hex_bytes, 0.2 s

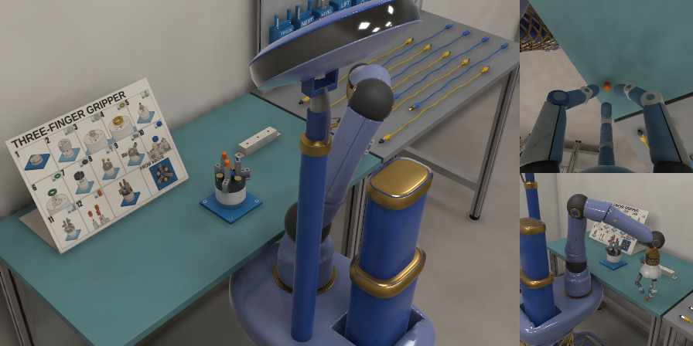R 271 1121 1555, -1 100 0, 19 0 98, 26, tips 0 -21 147, 18 11 147, -19 11 147. Base. Camera 1170, 1 61 80, 100 -1 0

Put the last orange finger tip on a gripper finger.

7F9807811800800800D1A800800800800800800800800800800800800
